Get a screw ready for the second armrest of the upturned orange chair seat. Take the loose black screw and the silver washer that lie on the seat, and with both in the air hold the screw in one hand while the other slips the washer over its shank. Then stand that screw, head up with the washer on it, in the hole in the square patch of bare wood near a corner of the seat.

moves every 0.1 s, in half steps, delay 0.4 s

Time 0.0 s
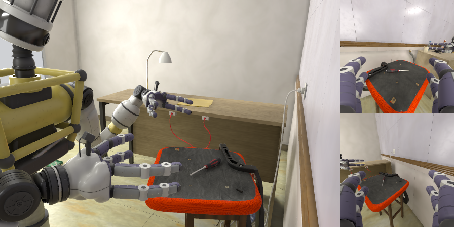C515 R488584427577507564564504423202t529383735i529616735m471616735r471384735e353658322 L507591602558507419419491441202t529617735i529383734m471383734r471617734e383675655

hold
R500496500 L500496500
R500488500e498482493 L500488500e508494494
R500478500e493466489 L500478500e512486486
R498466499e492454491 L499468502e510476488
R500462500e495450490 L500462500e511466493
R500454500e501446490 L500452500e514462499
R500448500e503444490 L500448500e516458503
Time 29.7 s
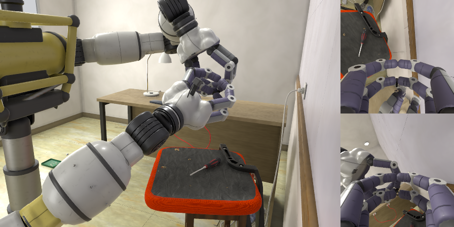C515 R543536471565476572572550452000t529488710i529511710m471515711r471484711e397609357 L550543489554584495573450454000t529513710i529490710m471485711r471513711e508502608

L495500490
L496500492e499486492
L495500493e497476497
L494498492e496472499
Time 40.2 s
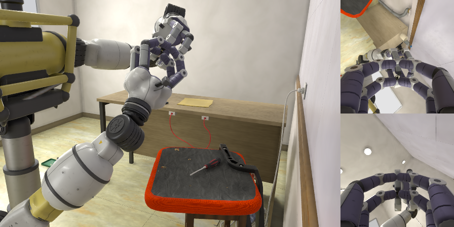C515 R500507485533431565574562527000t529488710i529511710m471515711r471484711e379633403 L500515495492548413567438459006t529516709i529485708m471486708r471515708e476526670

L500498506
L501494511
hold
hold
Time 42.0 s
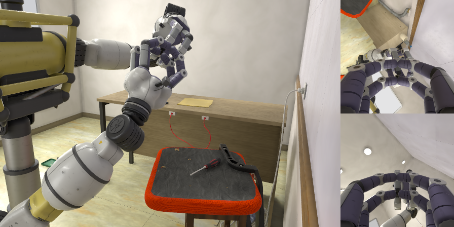C515 R500507485533431565574562527000t529488710i529511710m471515711r471484711e379633403 L500514495492548413567438459000t529512710i529489710m471489711r471511711e475526670

Lm500502498r500498498
hold
hold
Lt500500499i500501499m500501499r500499499
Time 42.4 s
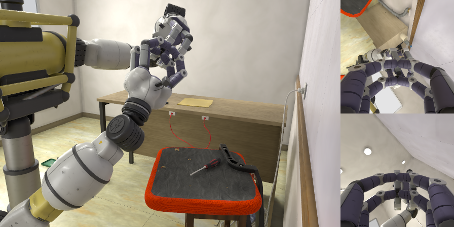C515 R500507485533431565574562527000t529488710i529511710m471515711r471484711e379633403 L500515494492548413567438459000t529511710i529490711m471489711r471511711e476526669

Lt500504500i500496500m500496500r500503500
Lt500508500i500491500m500491500r500508500
Lt500508500i500490500m500490500r500509500
Lm500493500
Li500497500
hold
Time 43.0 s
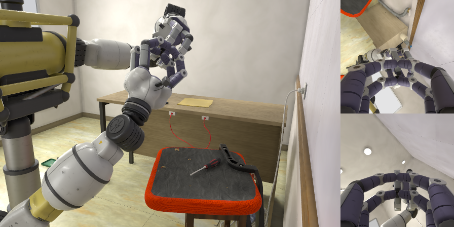C515 R500507485533431565574562527000t529488710i529511710m471515711r471484711e379633403 L500515494492548413567438459000t529514710i529488710m471487710r471513710e476526669

hold
Lt500499500m500501500r500499500
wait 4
L500502497
L500502494
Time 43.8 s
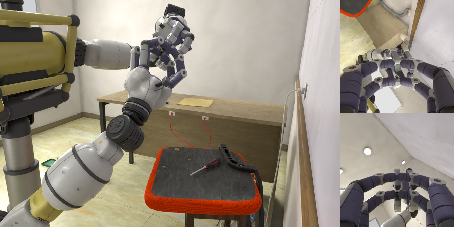C515 R500507485533431565574562527000t529488710i529511710m471515711r471484711e379633403 L500515494492548413567438459015t529520710i529480710m471480710r471520710e476526669

L501504493
L500504494
L498502496
L500502497
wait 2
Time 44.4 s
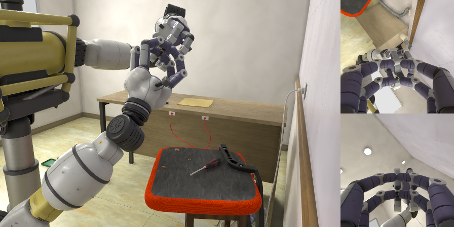C515 R500507485533431565574562527000t529488710i529511710m471515711r471484711e379633403 L500516493492548413567438459015t529520710i529480710m471480710r471520710e477526668

hold
Lt500496500i500505500m500504500r500495500
hold
Lt500496500i500505500m500505500
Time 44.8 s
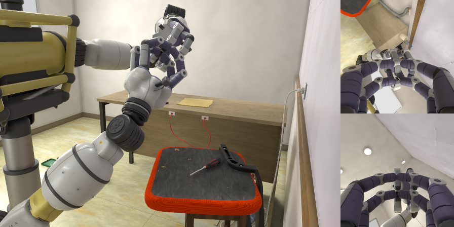C515 R500507485533431565574562527000t529488710i529511710m471515711r471484711e379633403 L500516492492548413567438459015t529520710i529480710m471480710r471520710e477527668

Lt500496500i500505500m500505500r500501500
Li500505500m500500501
Lt500497501i500505500m500499500
Lt500496500i500504500
Lt500496500i500503500
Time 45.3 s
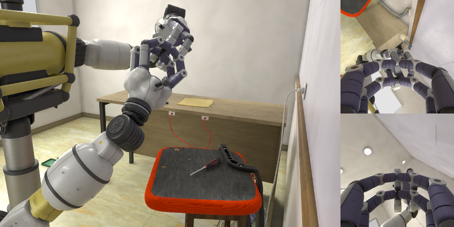C515 R500507485533431565574562527000t529488710i529511710m471515711r471484711e379633403 L500516492492548413567438459006t529516710i529484710m471483711r471517711e477527668

Lt500500499i500502499m500503499r500497499
Lt500500499i500503498m500505499r500496499
Lt500499499i500504498
Lm500504498
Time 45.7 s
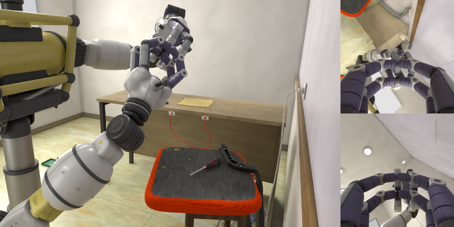C515 R500507485533431565574562527000t529488710i529511710m471515711r471484711e379633403 L500516492492548413567438459000t529511711i529489711m471483711r471518711e477527668

Lm500504498
Lt500499499
Lt500501499i500500499m500502498r500498498
Lt500505500i500494500m500499499r500500499
Lt500507500i500491500m500496499r500502499
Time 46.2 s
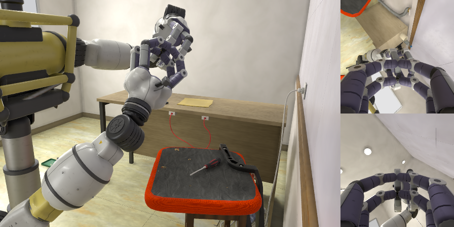C515 R500507485533431565574562527000t529488710i529511710m471515711r471484711e379633403 L500516492492548413567438459000t529512711i529490710m471484711r471517711e477527668

Lm500496500r500502500
Li500495500
hold
hold
hold
